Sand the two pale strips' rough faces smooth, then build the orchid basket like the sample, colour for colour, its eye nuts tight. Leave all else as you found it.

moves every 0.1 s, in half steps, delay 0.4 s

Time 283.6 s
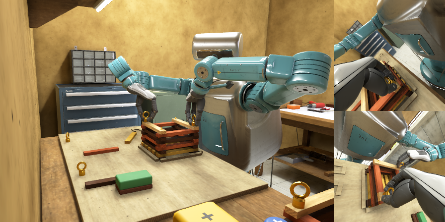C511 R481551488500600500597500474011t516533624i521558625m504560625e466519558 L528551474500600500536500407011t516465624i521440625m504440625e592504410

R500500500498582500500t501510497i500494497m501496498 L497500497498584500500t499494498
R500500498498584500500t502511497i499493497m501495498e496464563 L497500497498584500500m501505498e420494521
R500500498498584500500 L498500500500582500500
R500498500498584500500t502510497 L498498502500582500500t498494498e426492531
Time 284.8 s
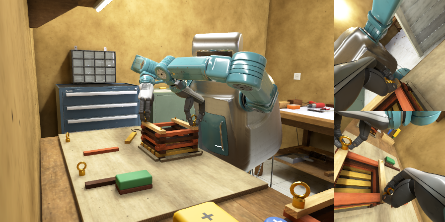C511 R482551488499600500478500402009t515535623i521556624m504561625e466498582 L527551473500600500407500462009t516465624i521442624m504440625e554504421

R499498504500468500500t500499500i500502500m500502500 L500498500500466502500t499501500i500498501m500498500e521492486
R501500506500440500500t500499500i500502500m500502500 L500500500500438502500t499501499i500497500m500497499
R499500506500420498500t500498500i500502500m500503500 L498500500500420500500t499501500i500497500m500497500
R499500504500408498500t500492500i500508500m500507500e483536521 L498500498500410500500t499507500i500492500m500492500e562500462
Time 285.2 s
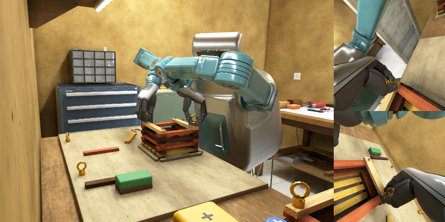C511 R482551487499600500444500417010t515534624i521557625m504561625e471491576 L527551473501600500400501499010t517466624i521443624m504440625e548504425

R497500503500404500500t500491501i499511500m500508500e469586503 L501500496500404500500t499509500i500489500m500491500
R496498501500402500500i499511500m500505500 L505498497500402500500i500491501
R491506502502400498500t500496500i500505500m500502500 L502502498502402500500i500496501e592504465
R496498499500400500500t500498500i501500500 L504500499500402500500
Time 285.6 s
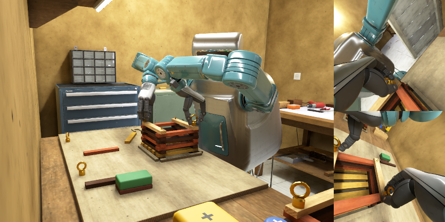C511 R482551488499600500478500402015t515532624i521561625m504564625e466498582 L527551473500600500408500461015t517468624i521439624m504437625e554503421

R502500500498400500500i500499500 L507500504500402500500
R498504500500404500500t500505500i500497500m500496500 L503502505502406500500t500496501i500504500m501503501e585504488
R500504498500418500500t500511500i500492500m500491500 L501500504502418500500t500490501i500510500m501509501
R504500499500438502500t500512500i500489500m500488500e522496439 L501498506502438500500t500489500i500513500m500512500
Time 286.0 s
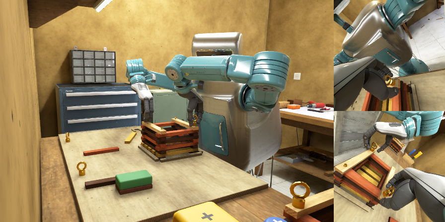C511 R480551489500600501547501412033t515524624i521573625m504571625e462514578 L527551473500600500456500410033t515477624i521428625m504429625e571504413

R502500498500466502500t500504500i500489500m500495500 L501498506502466500500t500498499i500502499m500502499
R500500500502488502500t500499500i500495500m500495500 L500500502t500493498i500505498m500503498
Rt500502499i500501500m500499500 Lt501490497i499506498m500503499
Rt500507498i500499499m500498499 Lt501486496i499509498m500505499
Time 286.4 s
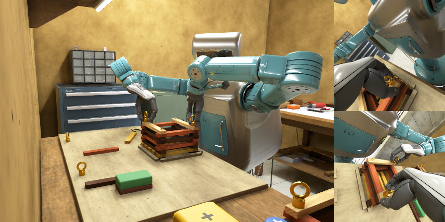C511 R481551488501600500592499461025t515528624i521569625m504567625e464520563 L528551473500600500521500402026t515473625i521433626m504432626e589504410

Rt501512497i500496498m500498498 Lm500504499
Rt501509498i500496499m500498499 Lm500504498
R500500498500516500500t500509498 L498500498500516500500i500507497m500505498
R500498498500538500500t500510497i499497499m500497499 L499500496500538500500
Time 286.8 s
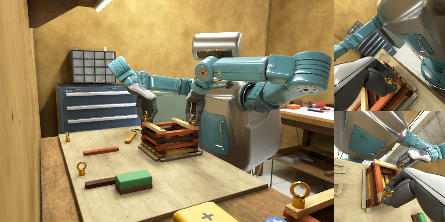C511 R481551489500600500597500475014t515531625i521560625m504560626e466519558 L528551474500600500536501407011t516465623i521441625m504438625e592504410

R498498500498560500500t500511497i499496499 L499500494498560500500
R500500500498574500500m500496498e480488573 L497500493498574500500e435494508
R500500500500582500500t501512496i500494498m500494498 L497500495500582500500
R500498500500584500500t501513496i500493498 L497500497500584500500t498491497i499506498e422492518
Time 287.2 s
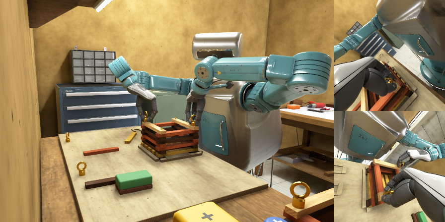C511 R481551489500600501596501471010t516533624i521558624m504560625e466519559 L528551474500600501532501405009t516464623i521442625m504439625e592504410

R500498500498584500500t502513496 L496498499500584500500
R500498500498584500500e506448546 L496498499500584500500
R502500498500582500500i499493497m501493497 L496498499500584500500
R502500498500582500500 L498498502498582500500e431490536
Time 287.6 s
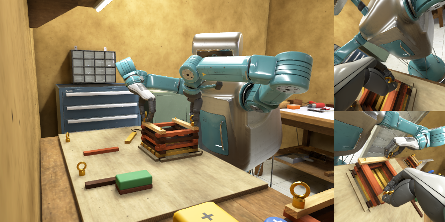C511 R481551489500600501570501429010t515535624i521558625m504560625e462517572 L528551473500600500483500401007t518463623i521443624m503439625e579504411

R502498498498584500500 L497498503498582500500t497491497
R500498498498584500500 L499498504498582500500
R501498496500576500500 L502500502500574500500e452498532
R499498496500564498500t500511496i500495498 L502498502500562500500t497492497i500504499
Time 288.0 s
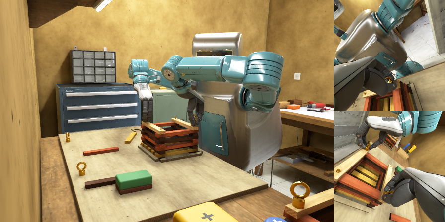C511 R481551488499600500517501401009t515535624i521558625m503560625e463507582 L527551472500600501429500430007t517463623i521443624m503439625e563504416

R498496498498542500500t500505498i500498499m500497499 L502496502500542500500t499496499i500501500m500502500
R500496500500518500500t499500500i500501500m500501500 L502496502t500500499i500499500m500499500
R500496502500486500500t500499500 L502498500498484500500t500501500i500499500m500499500
R501496504500456500500t500499500i500502500m500502500 L500498500498454500500t500501500i500498500m500498500e524492485
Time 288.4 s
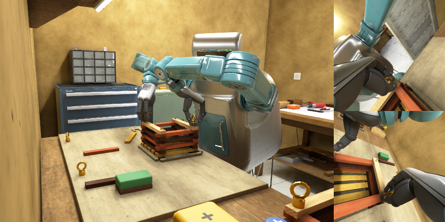C511 R482551488499600500460500408009t516535624i521557624m504560625e468496579 L526551473500600500402500480007t517463623i521444624m503439625e551503423

R501500506500432500500t500499500i500502500m500502500 L496500499500430500500t500501500i500497500m500497500
R499502506502416498500t500497500i500503500m500504500 L498500498500416502500t500503500i500496500m500496500
R497502503502408498500t500491500i500510500m500510499 L500500498500408500500t499510500i500489500m500491499e568502462
R495500503500406500500t500491500i499513500 L502500498500406500500t498510501i500487501m501491500
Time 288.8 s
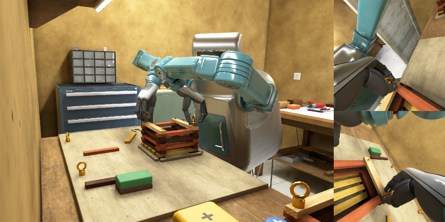C511 R482551487500600500447500415012t515533624i521559624m504561626e469494577 L527551473501600500400501494010t517466623i521443624m503438625e549503425

R495500503498404500500i500508501m500505500 L504500499500406500500i500489501m501495500e586500464
R496502501500402500500i500502501 L504502499500404500500t499504501i500497501m501500501
R496502499500400502500e500542434 L502500500500402500500i500501500m500502500e594504472
R500500498500400502500t500499500 L505500503500402502500
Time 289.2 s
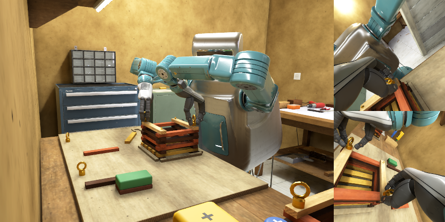C511 R481551488500600501501501400021t515529624i521564625m504567625e464504583 L526551472500600500420500440020t517469624i521436624m503432625e559503418

R502500498500406500500t500507500i500494500m500495500 L505500507502410500500t500492500i500505500m500505500e585502488
R502502498500420500500t500512500i500489500m500489500 L502500509502424500500t500486500i500510500m500510500
R502502498500446502500t500512500i500487500m500488500 L501500506500446500500i500512500m500512500
R502500500500476502500t500501499i500497499m500499499 L501500504500474500500t500495500i500508500m500505500
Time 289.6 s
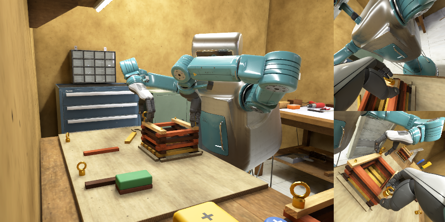C511 R480551489500600500566500425034t515523624i521572626m504572625e462516574 L527551472500600499478500402035t516477625i521427625m504428625e577504412

Rt500505498i500496498m500499499 Lt500497500i500506500
Rt501511497i500495498m501499499 Lt500495498i500501499m500502499
Rt501513496i499493498m501496499 Lt501490496i499503498m500504498
Lt500492497m500503499
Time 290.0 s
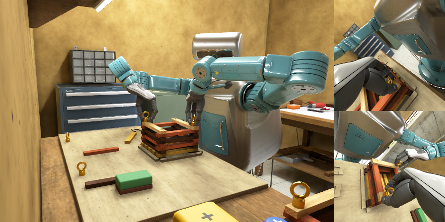C511 R481551488500600500596500472015t515532625i521562626m504562626e466519559 L528551474500600500533500406014t515466625i521437626m504437626e591504410

Rt501512496i500494498m500497499 Lt500491497i500504499m500503499
R502500498500500500500 Lt500491497i500505499m500504499
Ri500494498
hold
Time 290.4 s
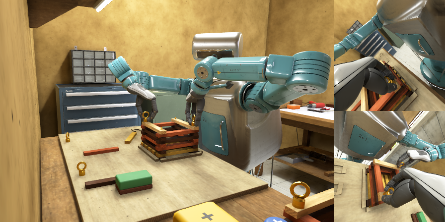C511 R481551489500600500597500474011t516534624i521558624m504561624e466519559 L528551474500600500536500407011t516465624i521440625m504439625e592504410

Rt499512496
hold
R500498498500504500500 L502498500500504500500
R500498498500522500500 L500498498500522500500
R500498498500544502500e484490544 L501500496500544500500e465494502
R500498498500564502500 L499500496500564500500
R500498498498578500500 L499498496500576500500
R503498497498584500500e488476571 L497500495500582500500t498492498m501504498e425498514
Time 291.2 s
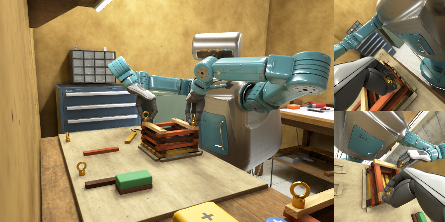C511 R481551489500600500597500474009t516535623i521557624m504560624e466519559 L528551474500600500535500406010t516465624i521441625m504439625e592504410

R503498497498584500500 L497500497498584500500
R503498497498584500500 L498500500498584500500m501505498
R503498497498584500500t501511497m500495499e509444541 L498500500500582500500e424494528
R503498497498584500500 L498500500500582500500
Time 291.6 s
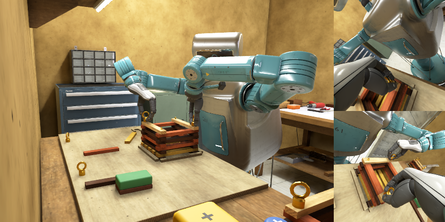C511 R481551489499600501577501437009t515535623i521557624m504561625e462518570 L528551473500600500493500400008t517463624i521441625m503439626e582504411

R503498497498582500500 L498500502500582500500t498490496i500504498e433494534
R501498496498582498500 L498500502498582500500t498488496i499505498m500506498
R501498496500582498500 L499498504498582502500m500506497e445492535
R499498496500574500500t501511496i499495499m500494497 L501498504500572502500t498488496
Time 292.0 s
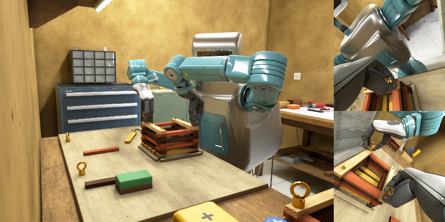C511 R482551488499600500527501404009t515535623i521556624m504561625e463508581 L527551473500600500437500422008t517463624i521442625m504439625e565504415

R497496495498558502500t500508497i500497499m500495498 L503498505500556500500t498491497i500503499m501504498
R498496498498534500500t500503499i500499499m500499499 L503496503500532500500t499497499i500501500m500501500
R498496500500508500500t499500500i500501500m500501501 L503496503500508500500t499500500i500499500m500499501
R500496502500476500500t500499500i500502500m500502500e494504517 L503496503498476502500t499500500i500498500m500498501
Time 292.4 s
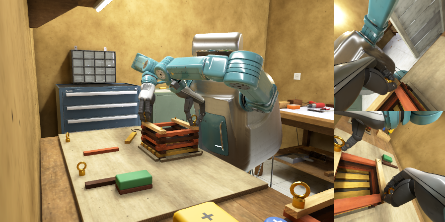C511 R482551488500600500475500403007t516536623i521555624m504561625e468496580 L527551473500600500406500465008t517463624i521442624m504439625e552503422

R501498504500448500500t500499500i500503500m500503500 L500498502498446502500t499500499i500498500m500497500
R498500508500426498500t500499500i500503500m500503500 L500500500500424502500t499501499i500497500m500497500e546496469
R497500505500412498500t500495500i500506500m500506500 L498500498500412500500t499505499i500494500m500494499
R497500503500406498500t499490500i500512501m500507500e465590511 L501498496500404500500t499511500i500487500m500491500e571500465
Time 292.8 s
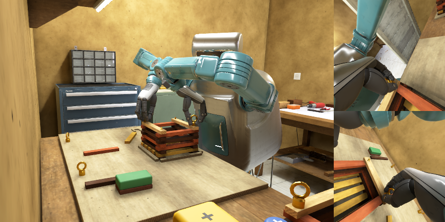C511 R482551487499600500444500417010t516534624i521556624m504562625e470492576 L527551473501600501400501498010t518466625i521442625m504439625e548503425

R495500503500402500500i500512501 L503500497500402500500i500490501m500493500
R493502503500400500500i500507501 L504500499500402500500t499506500i500495500e590500464
R496498501500400500500t500497500 L506498499500402500500t499502500
R498500500500400500500 L506500501500402500500i500501500e595502476
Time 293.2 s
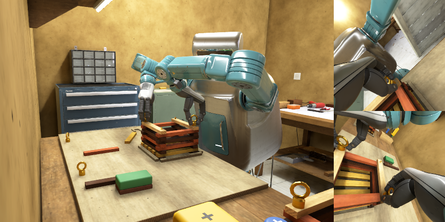C511 R482551488499600500490500400016t516532624i521561624m504566625e466499582 L527551473500600500413500451017t517468624i521438625m504435625e556503420

R498504498500402500500t500502500i500499500m500498500 L503502503502404500500t500497501m500503500
R502502498500412502500t500508500i500493500m500492500 L503500507502414502500t500491501i500506501m500508500
R504502499500428502500t500511500i500489500m500488500 L503500507500430500500t500488500i500511500m500512500e562496497
R502500500502458502500t500510500i500488500m500489500 L501500506500458500500t500494500i500512500m500511500
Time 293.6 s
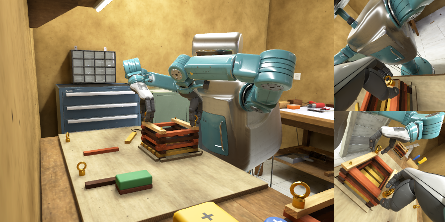C511 R481550488500600500558500418033t515523624i521572625m504571625e462515576 L527550473500600499468499405034t516477624i521429625m504428625e574503413

Rt500503500i500495500m500494500 Lt500494500i500506500m500506500
R500500500500498502500t500499500m500499500 L500500500t500499499i500501500m501502499
R500502500500500500500t501504499i499498499m501499499 Lt500495498i500501499m501502498
Rt501510497i499495498m501497498 Lt500491497i500504498m500504498
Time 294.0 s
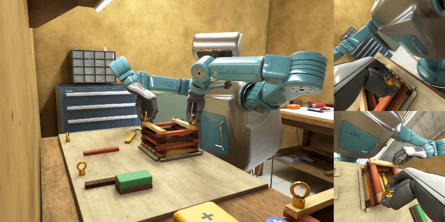C511 R481551488500600499595500468020t515529624i521565625m504564626e465520560 L528551474500600500529500404020t515470625i521434626m504436626e591504410

Rt501514496i499493497m500496498 Lt501489496i500506497m500506497
Rt501512496 Lt500492498i500504499m500505498
Rt501510497m500495498 Lm501506498
R500498498500510500500t501512496i500494498m501494498 L500498498500510500500
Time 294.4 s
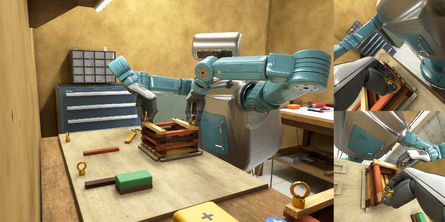C511 R481551488500600500597500475014t515530624i521559625m504559626e466520558 L528551474500600500536500407012t516466624i521440625m504439626e592503410

R500498498500530500500t500510497i500495499m501495498 L501498496500530500500
R498500500500552502500t500509497i500496499e482492553 L499500494500552500500
R498500500500570502500t500508498 L499500494500570500500
R500500500500580500500m500495498 L499500494500578500500i499504498
R500500500498584500500t501509497i500495498e488474571 L498500498500582500500e423494516
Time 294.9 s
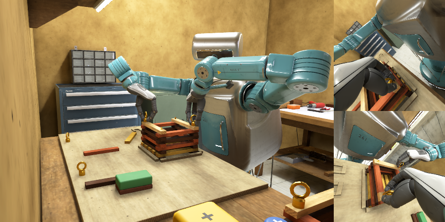C511 R481551488500600500596500473010t515533624i521557624m504558625e466520559 L528551474500600500533500406009t516465624i521442625m504439626e592503410

R500500500498584500500t501511497i500494498m500494497 L498500498500584500500
R500498500498584500500 L496498499500584500500t498494498i500502500e425492524
R502498500498584500500t501512497i499494498m500493497 L496500499498582500500
R502498500498584500500e518436522 L496500499498582500500t497492497i500503499m500506497e432496532
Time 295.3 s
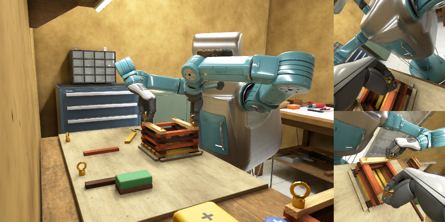C511 R481551488499600501574501432010t515533624i521557624m504559625e462518571 L528551473500600500487500401008t517463624i521443624m504439626e581504411

R502498498500584500500 L498500502500582500500t497491496i500504498
R500498498500584500500 L498500502500582500500t498489496i500504498m500507497e442496532
R501500496498580500500t501509497i500497499 L500498502500578502500t497489496
R499498496498568502500t501506498i500498500 L502498502500566502500
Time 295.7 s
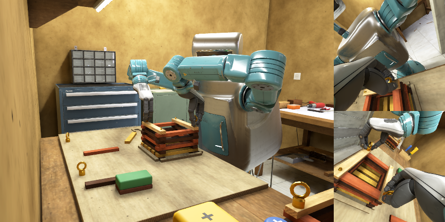C511 R482551488499600500521500402009t515534624i522557624m504559625e462509582 L527551473500600500432500426008t517464624i521443624m504440626e564503416

R499498496500548502500t500504499i500499500m500496499 L502498502500548500500t498494499i500501500m500504499e475496519
R500496498500524500500t500501500i499500500m500499500 L502496500498524500500t500499500i499500500m500501500
R500496502500496500500t499500500i500501500m500501500 L500496500498494502500t500501500i500499500m500499500
R501498504500466500500t500500499i500502500m500502500 L498498500500464502500i500498500m500498500
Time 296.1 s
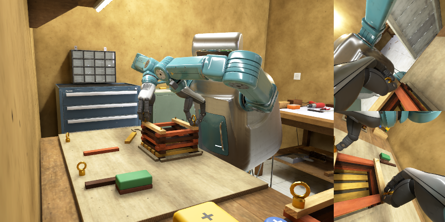C511 R482551488500600500463500407008t515534624i521556624m504559626e467496580 L527551473500600501403500477006t518464623i521445623m504440625e552503422

R501500506500438498500t500499499i500502499m500502499 L498500500500438500500t500501499i500498500m500498499e534500475
R499502506500418498500t500498500i500502500m500503500 L498500498500418500500t500502499i500497500m500498499
R497502505500410500500t500492500i500509500m500509499e482534518 L498500498500408500500t499509500i500490500m501492499e563498465
R495502503500406500500t500491500i500513500m501510499e477564501 L500500498500406500500t498510501i500486501m501490499
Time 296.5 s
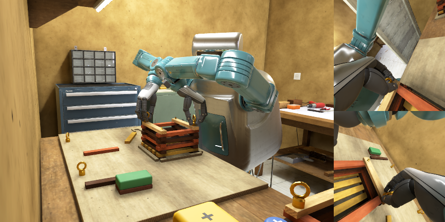C511 R482551487499600500446500416012t515532624i521557625m503560626e469493576 L527551473500600500400500496009t518466624i521444624m503439626e549503425

R496498501500404500500t500493500i500511500m501507499 L502498498500406500500t498509501i500485501m501491499
R494502501500402500500i500505501m501502500 L502500500500404500500i500495501m500497500e587502468
R496500499500402502500i500500501 L504500501500404500500m500501500
R500502500500400500500t500499501 L505500503502402500500i500503500m500502501
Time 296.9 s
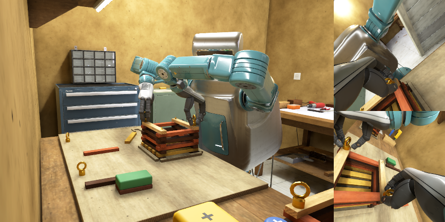C511 R482551488500600501497501400019t515529624i521562625m503565626e465501583 L527551472500600500417500444018t518468623i521438624m504434625e559503419

R500504498502404500500t500504501i500497500m500497500e517520416 L503502505502406500500t499495500i500502500m500502501e587504484
R502502498500416502500t500510500i500492500m500491500 L503500507502418500500t499489500i500507500m500507500
R502498500500436502500t500512500i500488500m500488500 L502498509502438500500t500488500i500511500m500512500
R502500500502466500500t500506500i500493500m500495500 L501500506502468500500t500493500i500511500m500512500
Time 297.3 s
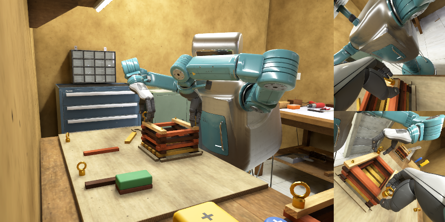C511 R481551488500600500562500421034t515523624i521572625m504572625e462515575 L527551473500600499473499404035t516477624i521427625m504427625e576503412

Rt501504499i500497499 L500500502500490498500t500496500i500505500m500505500
R500500500500500502500t501509497i499497498m500500499 Lt500501500i500505500
R500500500t501514495i499494497m500498498 L500500500t500496498i500502499m500502499
Rt501512496 Lt501490496i500505498m500504498
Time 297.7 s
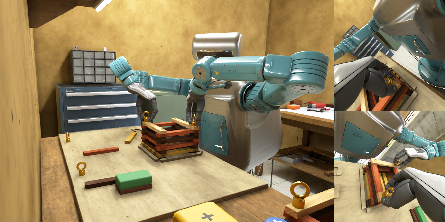C511 R481551488500600500596500471018t515531624i521564626m504563625e465519560 L528551474500600500532500405019t515468624i521434625m504434625e592504410

R500500498500506500500t501512496i500494498m500497499 L500500498500506500500t501489497
R500498498500526500500 L500500498500526502500
R500498498500550500500e483492548 L501500496500548500500t500492498e463496502
R500498498500568500500 L499498496500568500500m500504499
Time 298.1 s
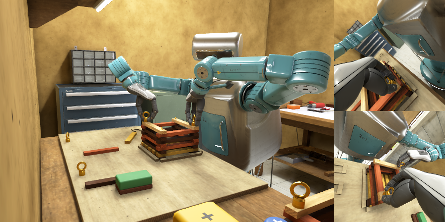C511 R481551489500600500597500475012t515534624i521560624m504561624e466519558 L528551474500600500536500407013t515467625i521440626m504439626e592504410

R500498500500578500500 L499498496500578500500
R500500500498584500500e488474571 L497500495500582500500e423494516
R500498498498584500500 L497500497498584500500t498493498i499506498m501506498
R502498498498584500500 L498500500498584500500
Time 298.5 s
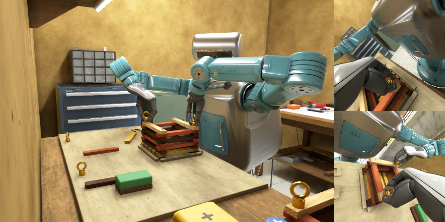C511 R481551488499600501591501458010t515535623i521559624m504561624e464518563 L528551474500600500518500402010t517464624i522440625m504439625e588504410

R502498498498584500500 L498500500500582500500e426494529
R502498498498584500500 L498498500500582500500
R502498498500582500500 L498498502500584502500i500503499
R501498496500584498500e527436488 L500500502500584502500t498492497e437494535
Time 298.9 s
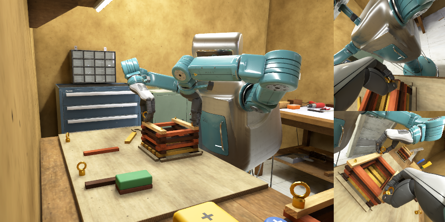C511 R481551488499600501552501415010t515535623i521560624m504561624e462513577 L527551473500600500461500408009t517464624i521441625m504439626e573503413

R501498496498580500500 L502498502498578500500t498490497i500504499
R499498496498570500500 L503498503498568500500t498488496i499505498m500506497
R499498496498554500500t502507498i500496499 L503498503500552500500t499492497i499503499m500503498e475494521
R498496498500530500500t500502500i500499500m500499500 L504496501500528502500t500498499i500499500m500501500
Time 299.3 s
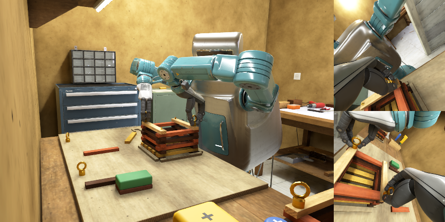C511 R482551488499600501494501400010t514535623i521559624m504562624e465502582 L527551473500600500415500448009t517464624i521442624m504440626e558503419

R498496500500502500500t500500499i500501500m500501500 L503496503500502502500t499500500m500498501
R500496502500470500500t500500499i500502500m500502500 L502498500500470500500t499500500i501498500m500497500
R501498504500444500500t500499500i500503500m500503500 L498498500500442500500t499500500i500497500m500497500
R501500506500424498500t500498500i500503500m500504500e485528521 L498500500500420500500t499501499i500496500m500497500e548500470
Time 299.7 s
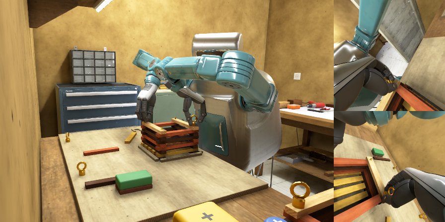C511 R482551488500600500447500415011t515534623i521559624m504561624e470492577 L527551473500600500400500494009t517465624i521443624m504441625e549503425

R497502505500412498500t500492500i500508500m500507500e469566528 L500500498500408500500t499506499i500492500m500493500
R495500503500404500500t500492501i500508501e462598504 L503500497500404500500t499509500i500489501m500491500
R493504503500400500500t500493501m500505501 L501500496500402500500t499508500i500492501
R496500501500400500500 L503500497500402500500e589502466
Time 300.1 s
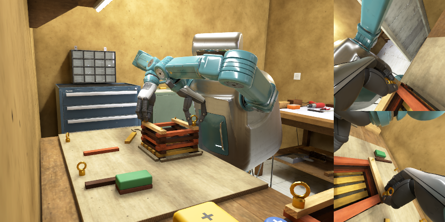C511 R482551488499600500462500407015t515533623i522562624m504563624e468495580 L527551473500600500402500478014t517468625i522441624m504438625e551503423

R500498500500400502500t501498500 L506500499500402500500
R500502500500400502500i500501500 L505500503500402500500e595502478
R500504498500402500500t501504500i500497500m500497500 L503502505500406500500t500496500i500503500m500504499
R502502498500416500500t500510500i500491500m500491500 L503500507502418500500t500491500i500508500m500510499
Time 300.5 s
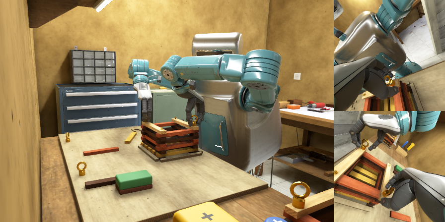C511 R481551489500600501528501404030t514525624i522570625m504570625e462511581 L527551473500600500439500421031t516475624i521430625m504429626e566503415

R502502498500434500500t500511500i500488500m500488500 L501500506502436500500t500489500i500511500m500512500e556498498
R502500498502464502500t500501500i499498500m500499500 L499500504502464500500t500490500i500510500m500510500
R502500500502488502500t500504499i499497499m500499499 Lt500499499i499501499m500499499
R500500500t501509497i499495498m500498499 L500500498500498500500t500497498i499501498m501499498
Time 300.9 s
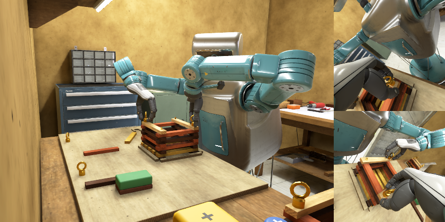C511 R480551489500600500585500447031t515524624i522570625m504571625e463519567 L528551473500600499506499400032t515476624i521430625m504429625e585503411

R498502500500500500500t501514496i500492497m500495498 L500500498t500495498i499501499m501500499
Lt500499500i500501500m501500500
Ri500494498m500497499 Lt500499500i500502500m500502500
R502498498500506500500t501511497 L500500500500506500500
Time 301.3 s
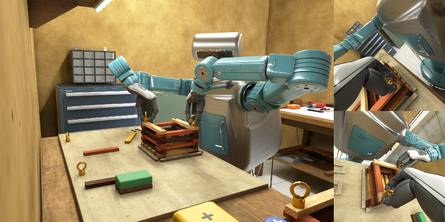C511 R481551488500600500597500475017t515531624i521562625m504564625e466520558 L528551474500600501535501406012t515467624i521440625m504438626e593503410

R500498498500526500500e490492525 L500500498500524500500t500498500
R500498500500546500500t501512496m500497499 L501500494500546500500t500497499i500503499
R500500500500566500500 L499500494498566500500t500496499i500504499m500503499
R502500500500578502500m500496499 L497500493500578500500t500495499i500505499e430494509
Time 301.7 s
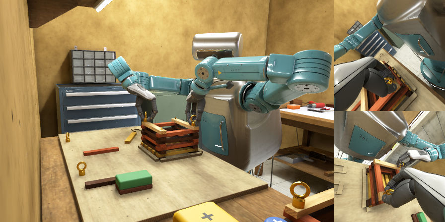C511 R481551489500600500597500475010t516534623i521558624m504561624e466520558 L528551474500600500536500407013t515466623i521439625m505437625e593503410

R502498500498582502500e488474573 L497500495500582500500m500504499
R502498498498584500500i499493498 L497500495500582500500t500495498i500506498
R502498498498584500500 L496500499500582500500t500494498m500505498
R502500498498584500500e508448539 L496500499500584500500t499497499i500503499m500504498
